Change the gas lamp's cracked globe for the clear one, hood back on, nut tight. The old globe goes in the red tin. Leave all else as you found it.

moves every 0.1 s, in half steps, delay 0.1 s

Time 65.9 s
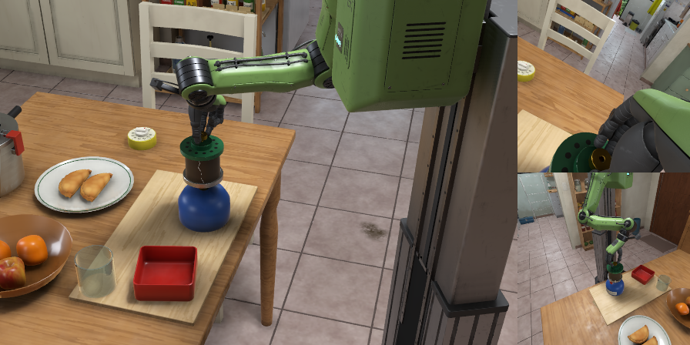C535 R471712593491600503531500595023t515528624i523566626m507565626r490540567e539664586

R498500500499472487500t500502499i500499499r500500499
R498500501499450485500t500506498i500498499m500496498r500500497
R498500501500428490500t500505499m500497499
R500500498501416494500i500498500m500496499r500500497
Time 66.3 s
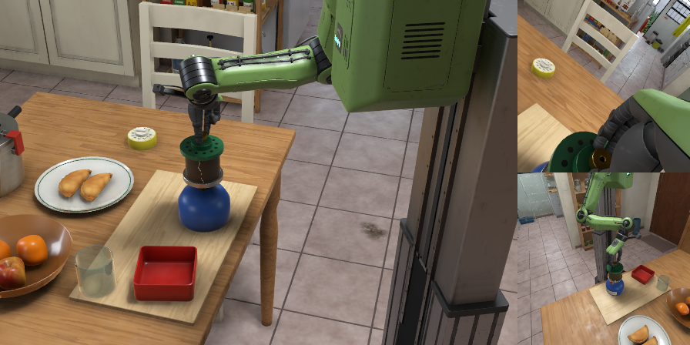C535 R471712593499600501496499600020t515528624i523564624m507564625r490540564e543661590

R500498498505414497500t501506499r500500497
R500500498506420499500t501508498i500498499m499496498r500500497
R500500498506436501500t501509497i500497499m499495498r500500497
R500500498504458501500t500511497i499496499r500500497
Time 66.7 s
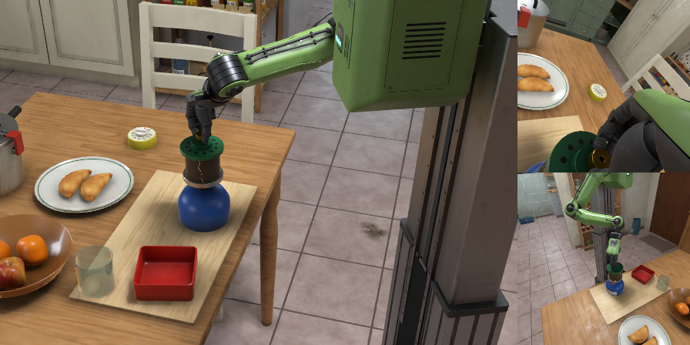C535 R471712593499600505443496582019t516529624i524564624m506563625r490541561e552649601

R498496500t500512497m500495498
R498494500t500510498r500501497
R500490500501500502500t500508498i500497499m500496498
R500486500m500496499
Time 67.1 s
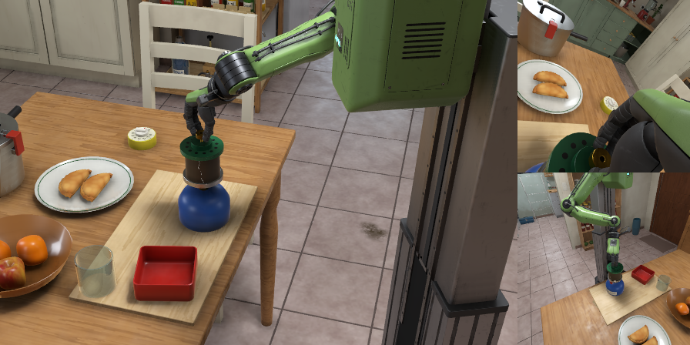C535 R471711593498600506436495577019t515529624i523563625m506563625r490541557e553646604

R500482500501500502500r500501499
R500482498501502502500
R500484498502502500500
R500490498502500500500
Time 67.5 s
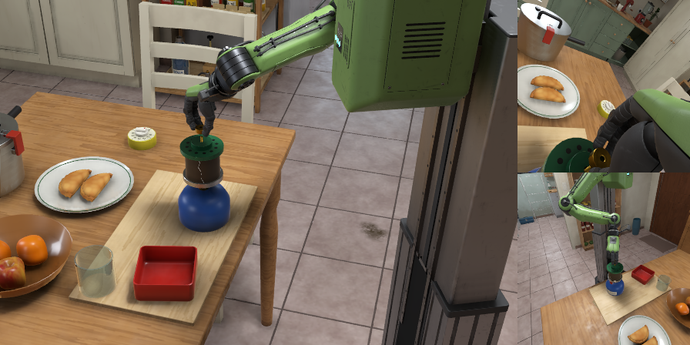C535 R471707592497600507437493577019t515530624i524564625m506563625r490542556e552644605

hold
hold
hold
B496500499
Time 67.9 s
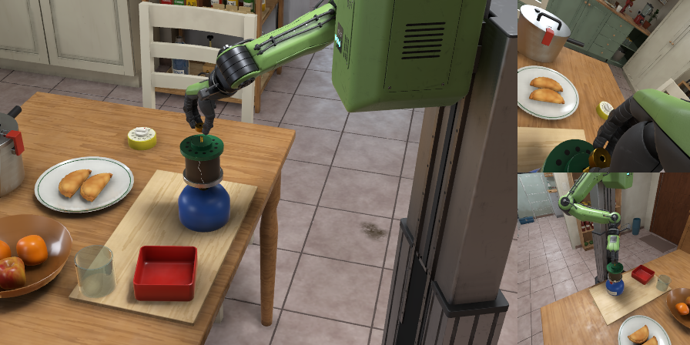C535 R471707592497600507437492577019t515530624i524564625m506563625r490542556e552643606

R500498500 B485500495
B469500490
B456501486
R514496501 B447501483
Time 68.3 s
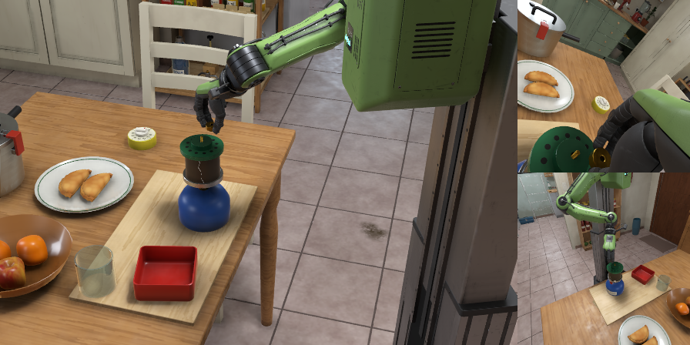C535 R483707596498600508439492579019t515530624i524564625m506563625r490542556e566643608

B444501483
B447501484
B456501486
B470500491
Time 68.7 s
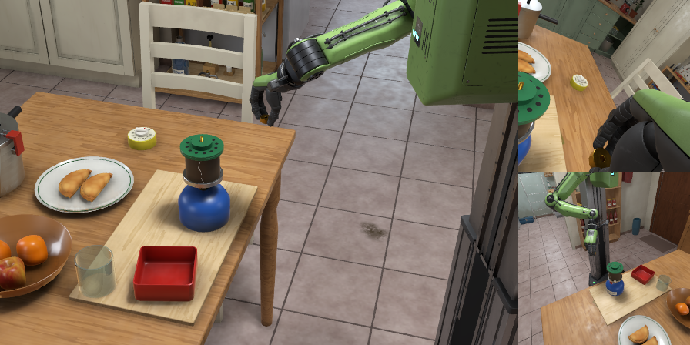C535 R513707604497600507443492582019t515530624i524564625m506563625r490542556e594643611

B486500497
hold
hold
hold
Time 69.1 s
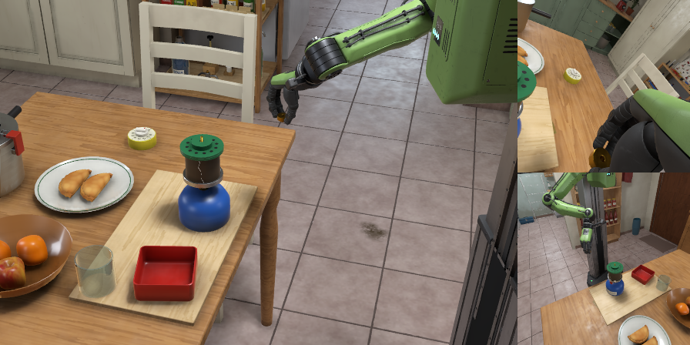C535 R516707604497600508443492582019t515530624i524564625m506563625r490542556e598643611

Rt499507498i499496499r500501499
hold
hold
hold
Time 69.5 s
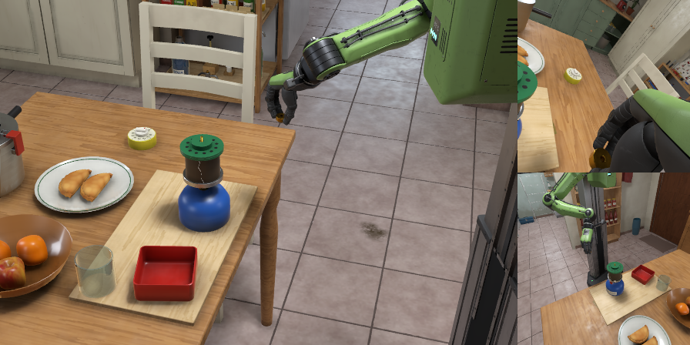C535 R516707605497600508443492582019t514529624i523563625m506563625r490543555e598643611

hold
R498502500
R502508500e500510500
R502522499e500522500
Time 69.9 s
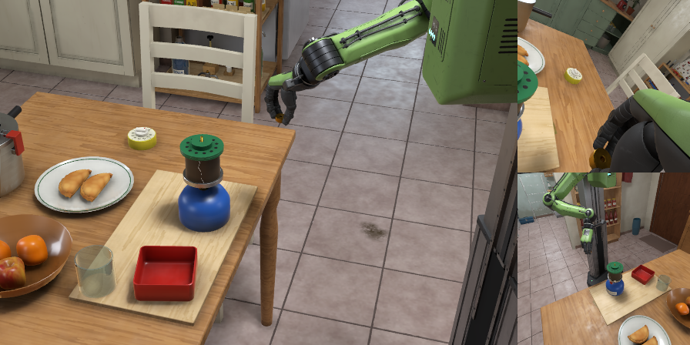C535 R516708605497600508443492582019t514529624i523563625m506563625r490543555e598644611

R500536498e500536500
R499546498e500546498
R498554500e501552494
R500556500e501552494
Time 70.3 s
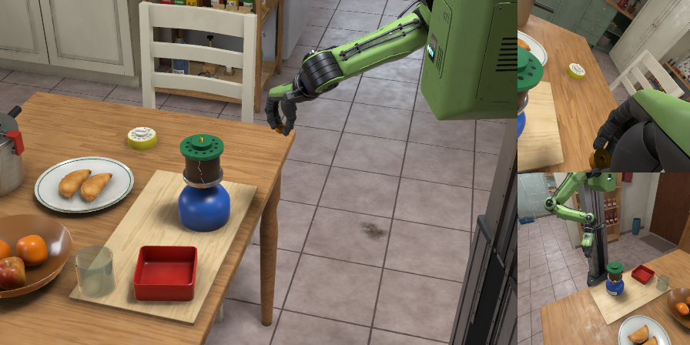C535 R516717605498600507443493582019t514529624i523563625m506563625r490543555e598653611

R502548499e500548498
R501544496e500546498
R500548498e500546498
R499546498t501507498e500546500
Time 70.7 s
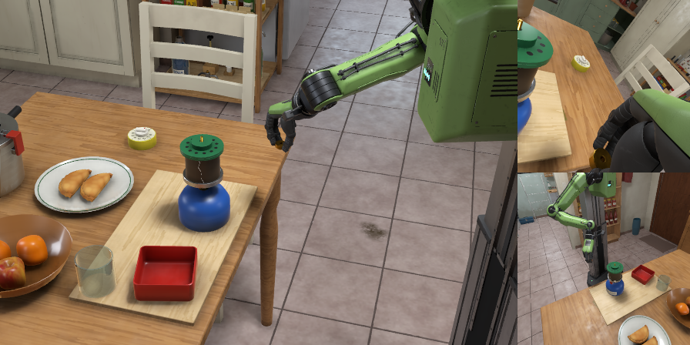C535 R516728605498600507443493582019t514529624i523563625m506563625r490543555e598664610

R500544498e500544500
R500544498e500544500
R500546498e500546498
R500546498e500546498
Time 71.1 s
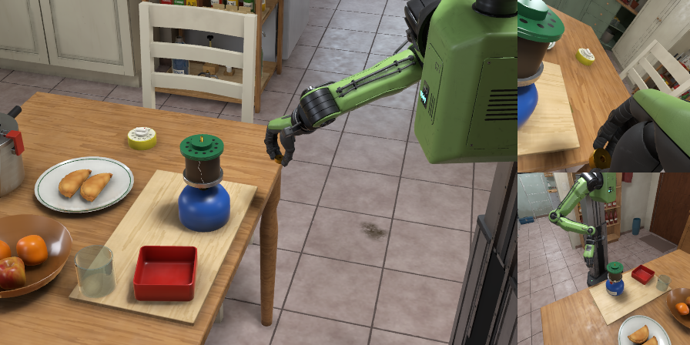C535 R516738604498600507443493582019t515529624i523563625m506563625r490543555e598674610

R500542500e500542502
R500532500e499534506
R500516498e499520504
hold
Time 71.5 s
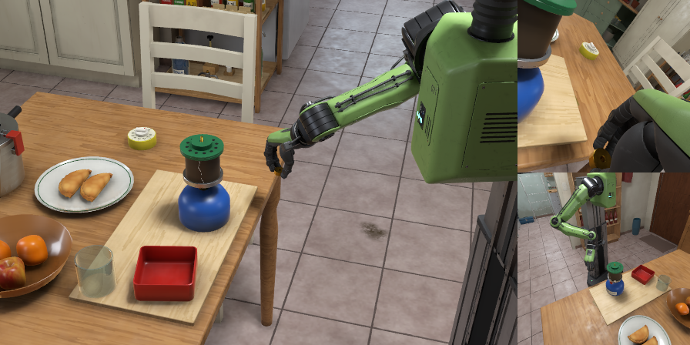C535 R516744604497600508443492582019t515529624i523563625m506563625r490543555e598681611

hold
hold
hold
R489504485498494500500
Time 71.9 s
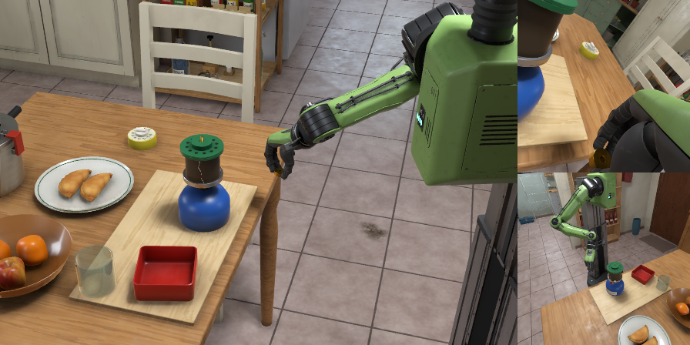C535 R516744604497600508443492582019t515529624i523563625m506563625r490543555e598681611

R477506468496484499500
R462506445494474501500
R450508426492466500500
R440508409491460502500
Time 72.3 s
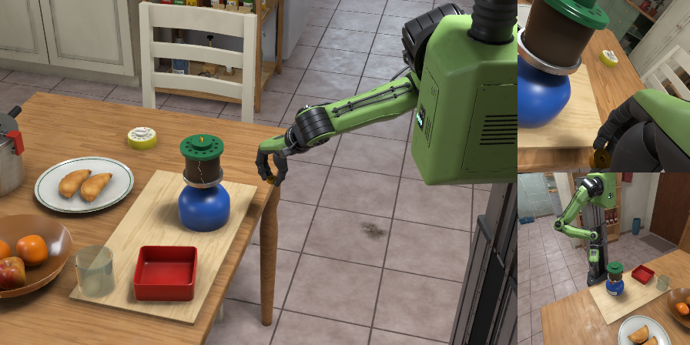C535 R509746594497600503430496571019t515529624i523563625m506563625r490543555e597691603

R431508401493456504500
R426508400494456507500
R419510400496458507500t501510498i499495499m500495498
R411510410500462508500t502511497i499494498m500494497
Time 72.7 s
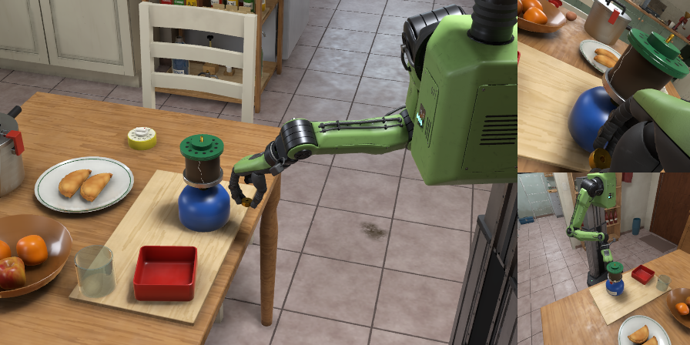C535 R492748572493600497411495546019t515529624i523563625m506563625r490543555e589707582

R400510428502468507500t502512497
R388512454505476505500i499493498m500493498
R377514480508484502500t501513497m500494498
R374516502507490498500t500513497
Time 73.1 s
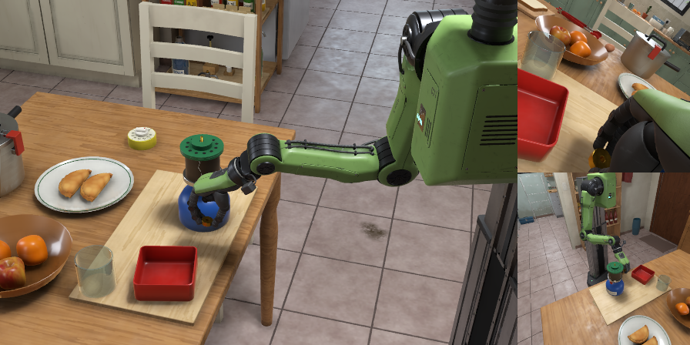C535 R469750562490600499404491528018t516529624i523563625m506562625r490543555e569713566

R374518517507496498500
R377518524505498497500
R385520526503500495500
R404526524501500494500
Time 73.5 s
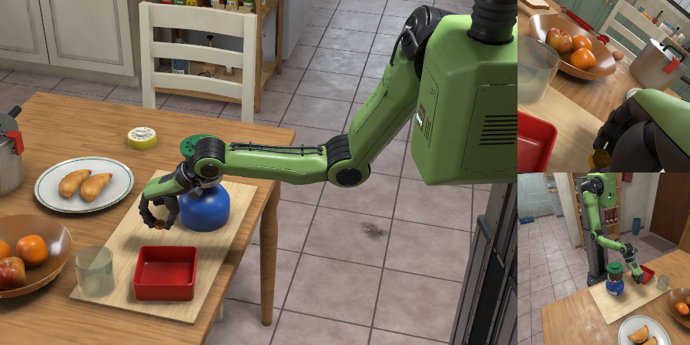C535 R442754565494600502403493525018t515529624i523562625m506562625r490543555e543706560

R425532521501500496500
R455538516
R481542512500498500500
R498538510
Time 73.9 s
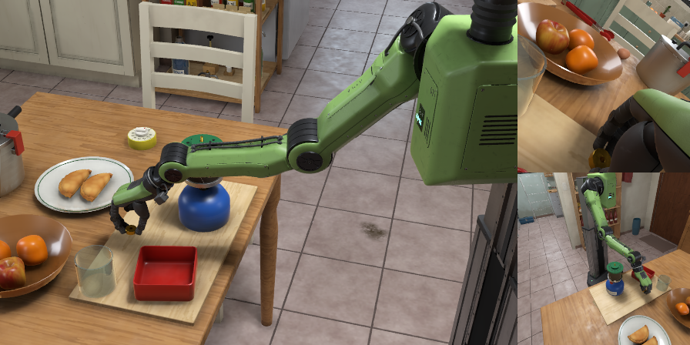C535 R431762567496600503403496524018t515529624i523562625m506562625r490543555e528696557

R501528506
R503522503t500511497i499494498m500495498
R501516502t500508498i499496499m500496499
R501510502
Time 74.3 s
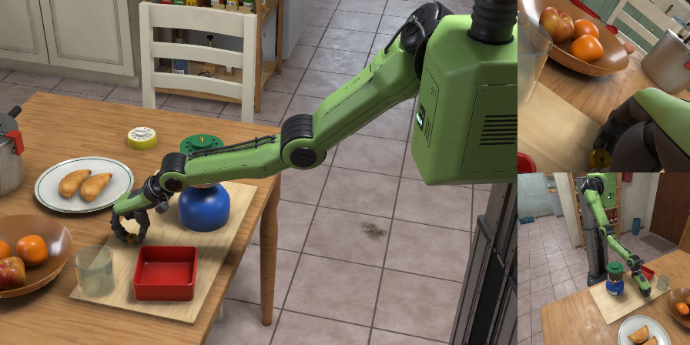C535 R431767568496600502403495523018t515529624i523563625m506563625r490543555e525694557

hold
R502502500
hold
Rt500506499i500497499m500497499
Rt500502500i500499500m500499500
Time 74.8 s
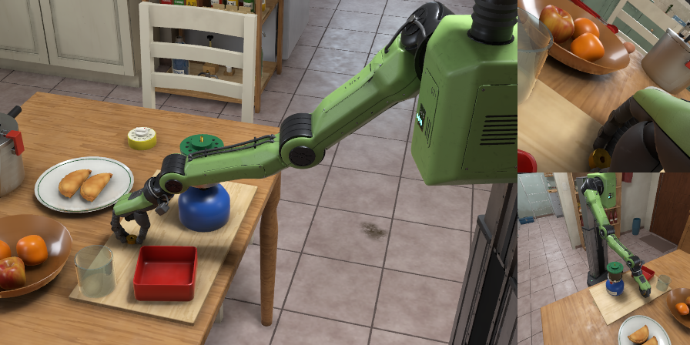C535 R431768568496600502403495523019t515529624i523563625m506563626r490543555e525694557

Rt500499500i500501500m500501500
Rt500497500i500502500m500502500
Rt500496500i500503500m500503500
Rt500495500i500504500m500504500
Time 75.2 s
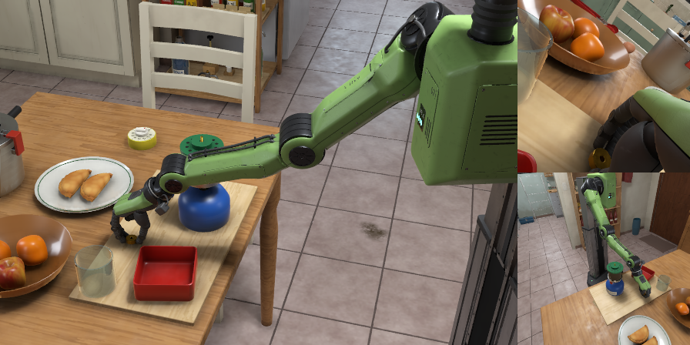C535 R431768568496600502403495523022t515528624i523565625m506565626r490543555e525694557

Rt500491500i500508500m500508499r500498504
Rt500490500i500506500r500497506
Rt500490500r500498508
Rm500501500
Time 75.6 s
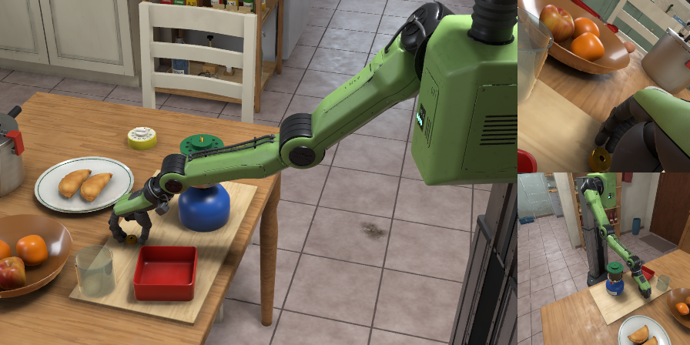C535 R431768568496600502403495524036t515521624i523572625m506573625r490541560e525694557

R500500500t500490500i500504500m500504500r500500504
R500490500t501482500i500513500m500512500r500500503
R500476500t501473498i500520500m500520500
R500452500t500478499i500521500m500524500
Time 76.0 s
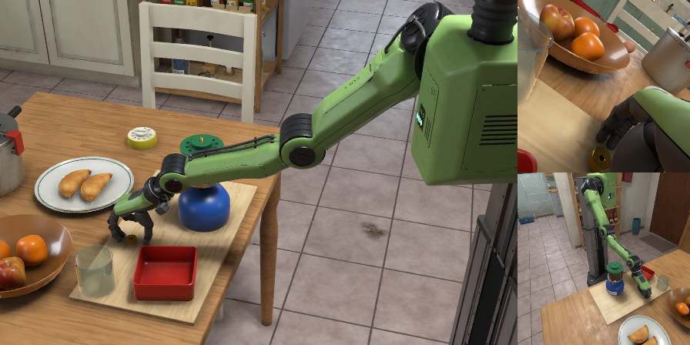C535 R431766568496600502403496524059t515507624i524581625m506581625r490540565e527695557

R502432500500504502500t499489500i500514500
R508418510494516507500t499499501i500509500
R513408522487528513500t500502501m500502500
R523400532481538520500
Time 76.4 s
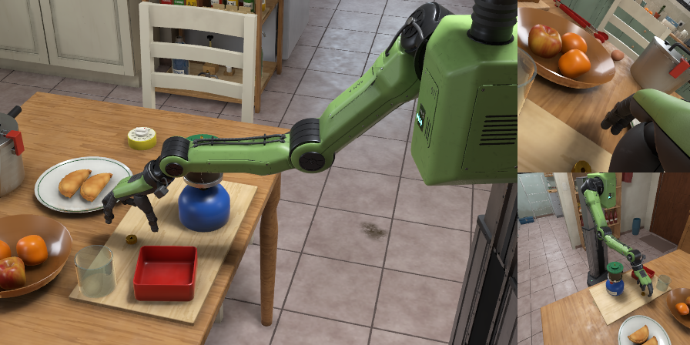C535 R432751569492600500405493532094t515491624i524600625m506601625r490541566e534700561

R532394537475544525500
R544394539474546531500
R550400541474544533500
R558412539472542530500
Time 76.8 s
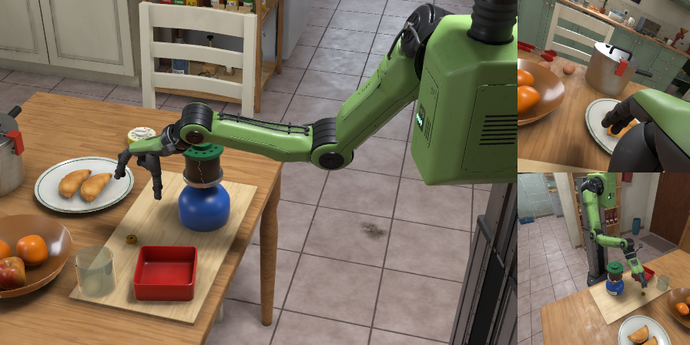C535 R439729577471595488423484562094t515492624i524601625m506601625r490541566e547704574

R563424536473540528500
R568438533473538524500
R573450530474536522500
R577462531476534521500
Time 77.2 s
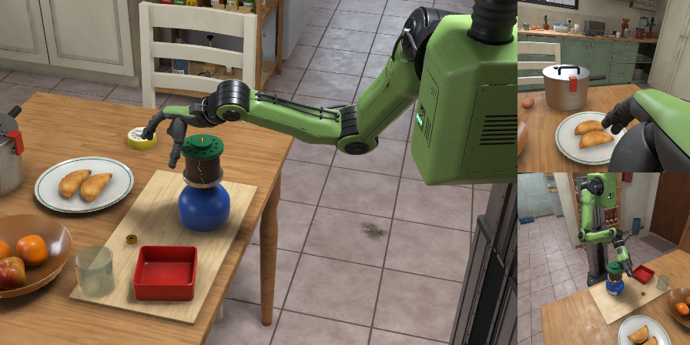C535 R453713584449584482448486584094t515492624i524601625m507601625r490541566e561701589

R579470531477532517500
R581478532480530514500
R579486531485528511500
R570494527488524507500
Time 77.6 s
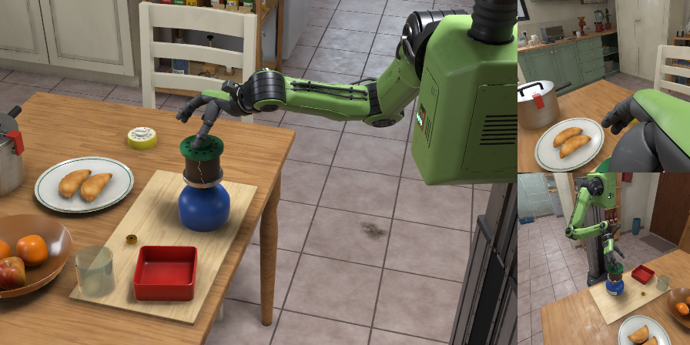C535 R469707591435574484470494595094t515492624i524601625m506601625r490541566e576690606

R556502524491518504500
R536508515495508503500
R518514509496502501500
hold
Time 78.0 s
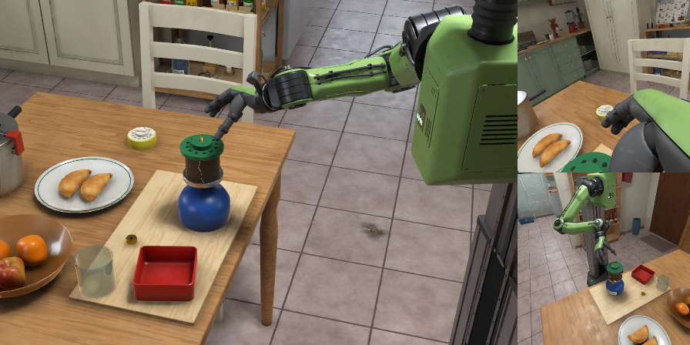C535 R480707596430571486480499598094t515492624i524601625m506601625r490541566e582678615

hold
hold
Rm500499500
Rt500499500i498501500m499486499
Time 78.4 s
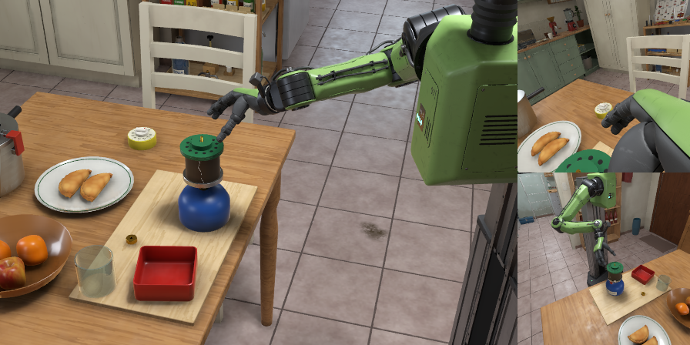C535 R480708596431571486480500598094t515492624i524601625m507601625r490541566e582678615

Rt500498500i495503499m498458484
Rt500497499i493504498m499447461
Rt500497499i494503498m501461454
Ri496502499m501484465
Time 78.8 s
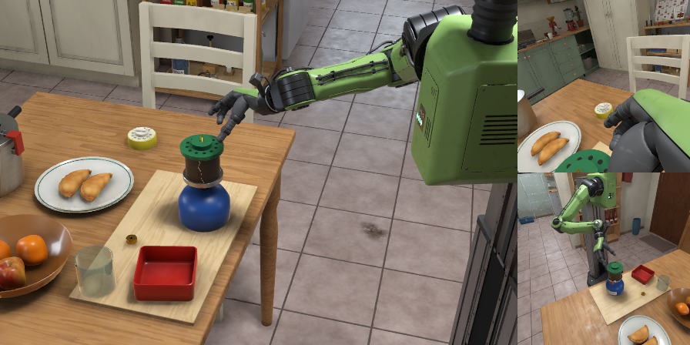C535 R480708596431571486480500598073t515490624i518604624m505551599r490541566e582679615

hold
hold
hold
hold
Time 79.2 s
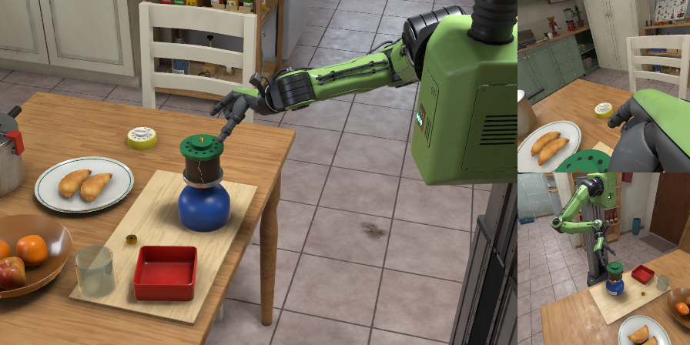C535 R480708596431571486480500598072t515488623i515606624m506544574r490541566e582679615

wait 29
R488512497500492500500t500504501i500495501
R475526492500486500500t500515502i500485502
R469532491500484500500t500516501i500483501
R469532491500486500500t500513500i500486500
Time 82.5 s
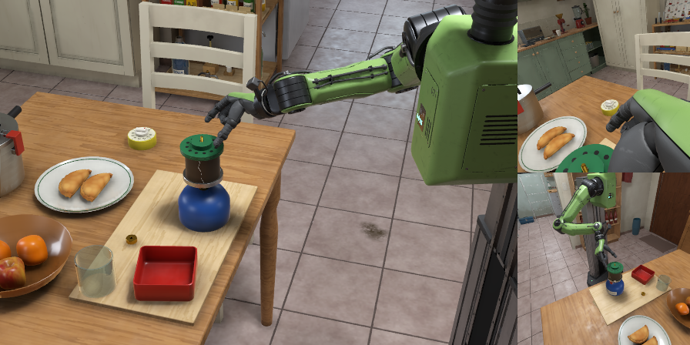C535 R476712594432571480472500596053t515500625i515592625m506544574r490541566e582683611

R475528492500490500500t500509500i500495500
R483518494500492500500t500505500i500496500
R491508496t500506500i500493500m500500499
Rt500501500i500498500m501500500
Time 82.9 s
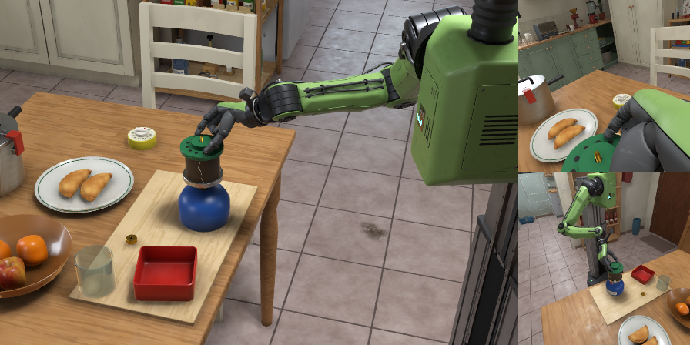C535 R472717593433571476467500594040t516509625i515584625m506544574r490541566e582688607

Rt499506500i500494500m501500499r500500499
Rt499503500m500499500r500499500
Rt499510500i500495500
Rt499509500i500495500
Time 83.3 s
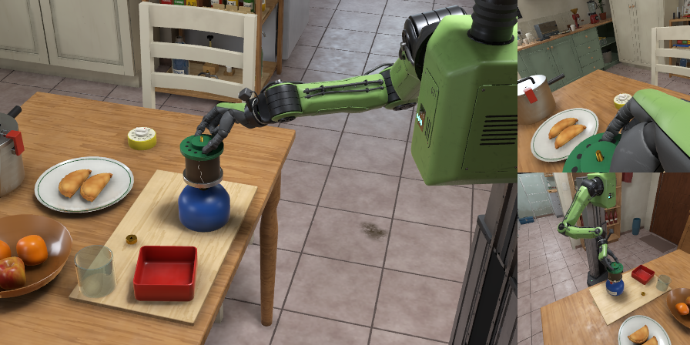C535 R472717593433571476467500594033t516513625i515579625m506543574r490540566e582689607

Rt499503500i500495500
Rt499503500i499500500
Rt499503499i500497500r500501500
Rt500511498i501491499m500501498r500501498
Rt500516497i502484497m500500497r500500497
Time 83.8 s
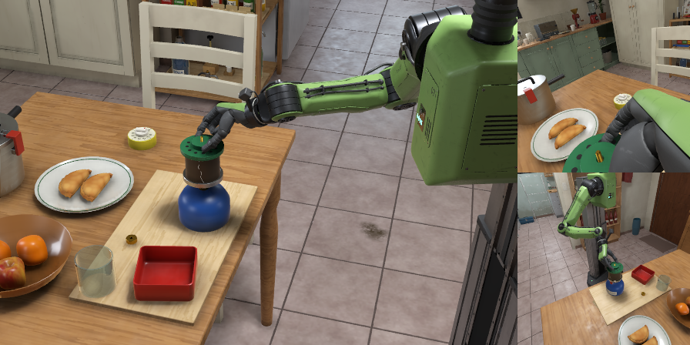C535 R472717593433571476467500594027t516518625i515577625m506543574r490540566e582689607

Rt501516497i502483497m500500497r500500497
Rt500517496i501482496m500500497r500500497
Rm500500497r500500497
Rt500517497m500500497r500500497
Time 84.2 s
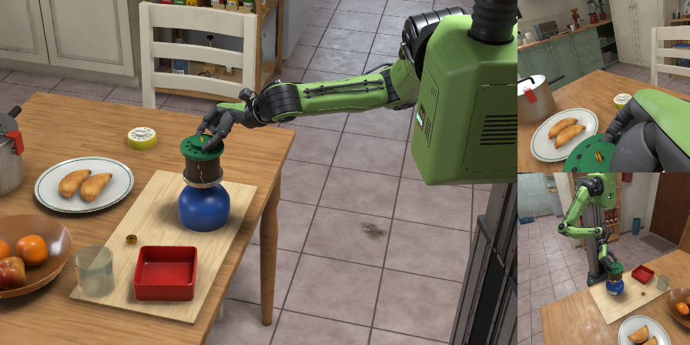C535 R472717593433571476467500594025t516519624i515575625m506543570r490540562e582689607

Rt501517497m500500497r500500497
R500498500
R500486500500504500500m501500497r500501497
R500470498500510500500
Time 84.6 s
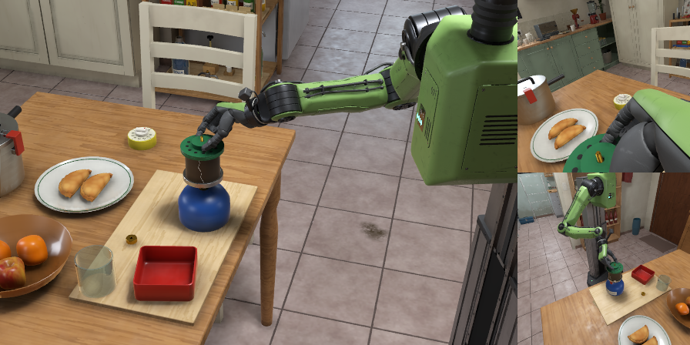C535 R472716593433571477468500595025t516519624i514575625m506544566r490541558e581688607

R500452498500516500500m500500497
R500444502500518500500m500501498r500501499
R492452523504518501500
R484470548506516501500
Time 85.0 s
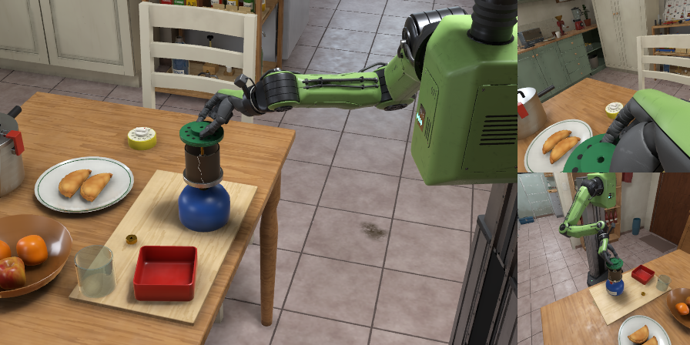C535 R471706595431571487480499598025t516519624i514575625m507544563r490542556e576688607

R477496577508512502500m500501499r500501499
R478524598508510502500
R485552603506506499500
R494572599
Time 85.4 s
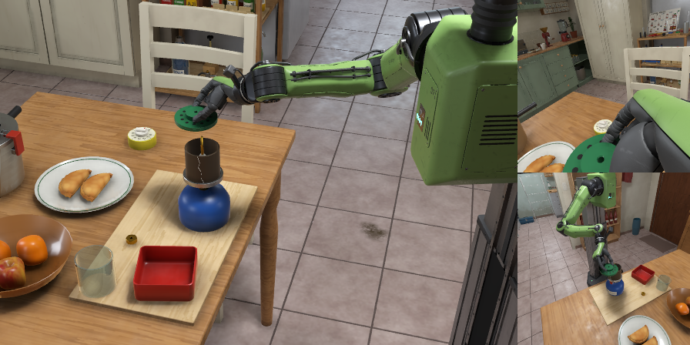C535 R467710614429571495487493599026t516519624i514575625m507545562r490543556e575682612

R506586592500496498500
R516594586499494498500
R526596580497492497500
R534598578495490497500
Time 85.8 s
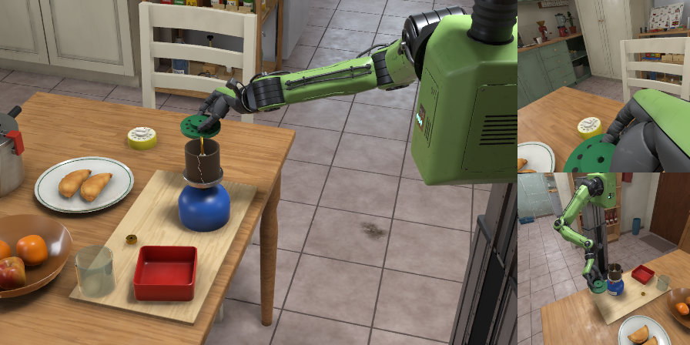C535 R469730633431572492483495598026t516519624i514575625m507545562r490543555e579680613

R543596576494490499500
R550596574494490501500
R554594567496492501500
R552592558498494501500
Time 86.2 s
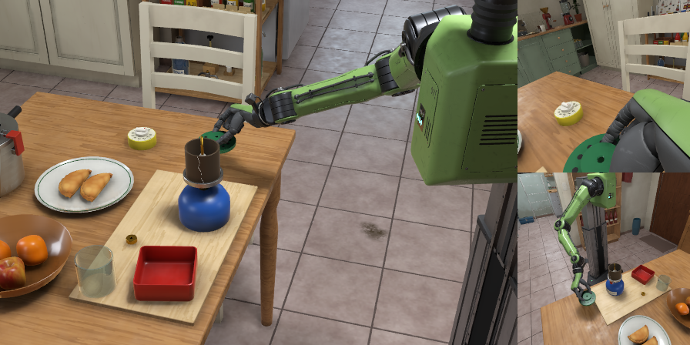C535 R480751648432571484476499597026t516519624i514575625m507545562r490543555e581684611

R536580538
R520568517500500502500
R507548506
R501530502500504500500
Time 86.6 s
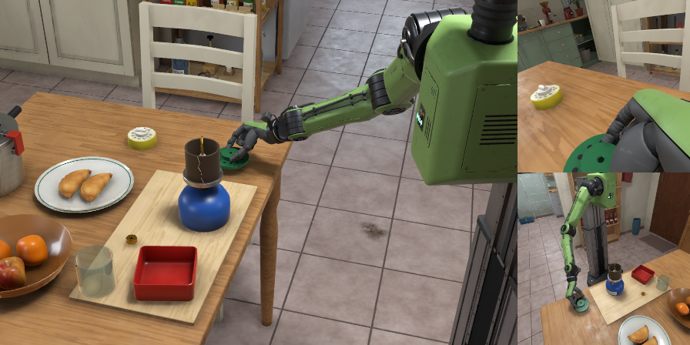C535 R485765653431570482474500597026t516519624i514575625m507545562r490543555e575692603

R500518500
R500516498
R500510500
hold
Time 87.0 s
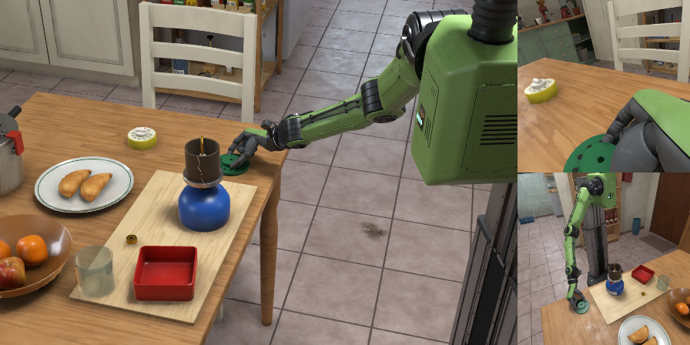C535 R485769653431570483476500597026t516519624i514575625m507545562r490543555e571694601

hold
Rt500513498i502487498
Rt500505500i501496500
Rt500499500i500501500
Rt500498500i500502500
Rt499497500i499503500
Rt499496500i499504500
Rt499491500i500509500m500499505r500498505
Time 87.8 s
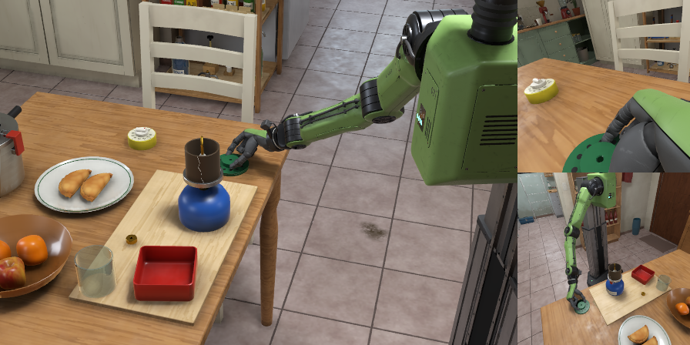C535 R485769653431570483476500597030t516516625i515578625m507545562r490543555e571694601

Rt499490500i500510500m500498507r500499505
Rt498491499i500510500m500499508r500500506
Rm500500506r500499506
R502498499t498492499i500508500m500500505
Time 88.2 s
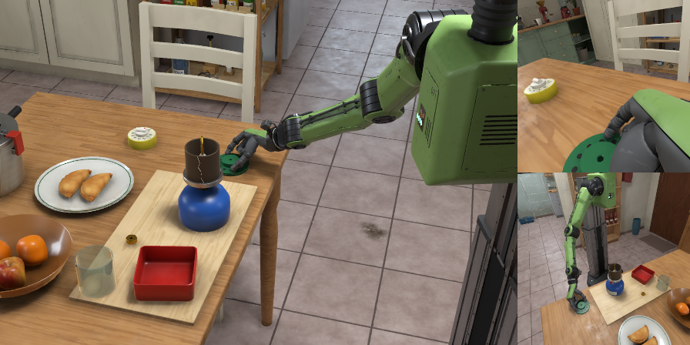C535 R485769653431570483476500597044t516506624i515588625m507544571r490542562e571694601

R508486502500498500500t498484499i500516499r500499503
R515470506500496500500t498478497i500517498r500500502
R525452508500490500500t500488499i500508499r500500501
R528440505500486498500t501498500i500499500
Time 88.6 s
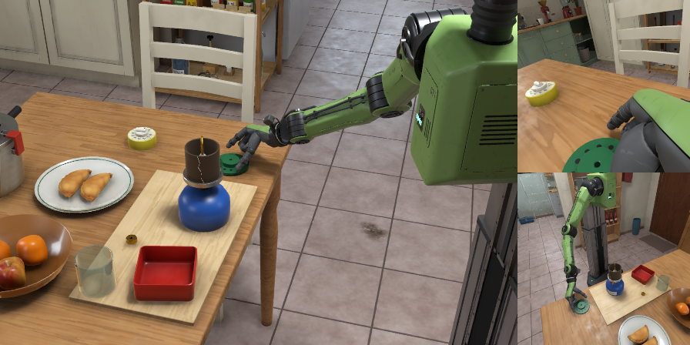C535 R489763654432571481473500596073t514486622i515606624m507543574r490541566e579689606

R516436485501486494500t501505502i500497501
R497438462502490490500
R481436434503498488500
R475430409505504487500
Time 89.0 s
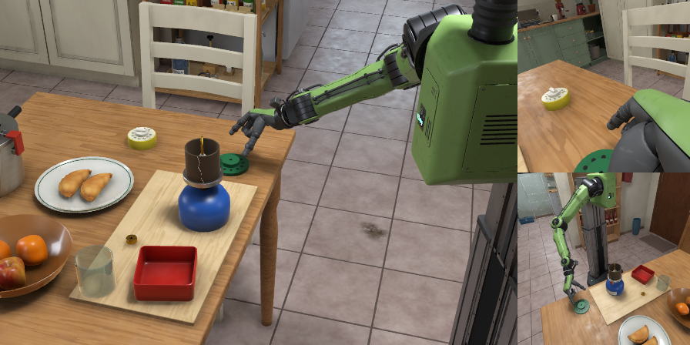C535 R489750647438575478467500594067t515491624i515603625m507543574r490541566e587676616

R478424396507508489500
R487422394508508492500
R494418396507510498500
R500416397504510501500
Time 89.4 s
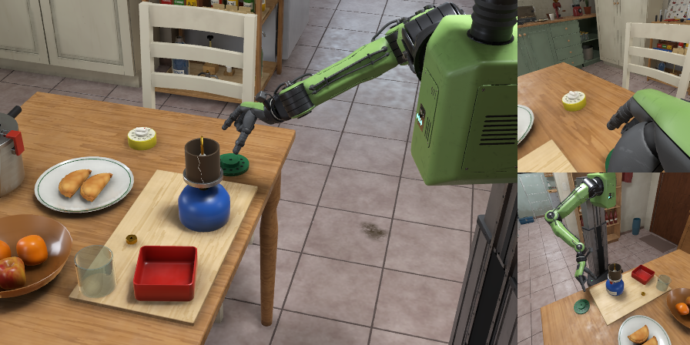C535 R486733626441580486473497596067t515491624i515603625m507543574r490541566e586665622

R504414400501510506500
R504414406498510510500
R499422418495506513500
R492438430490502514500
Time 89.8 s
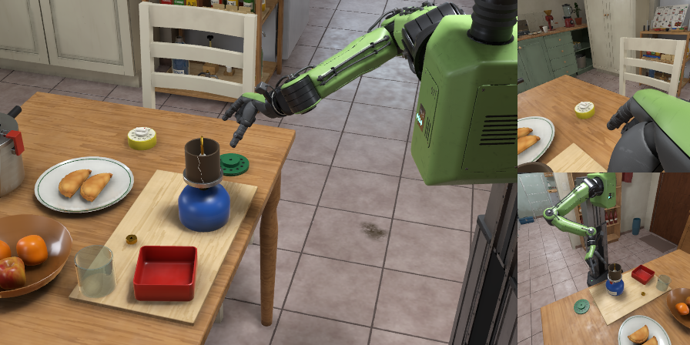C535 R486715606436576490480496598067t515491624i515603625m507543574r490541566e584663623

R486462449491496512500
R481482467492492508500
R488494483
hold
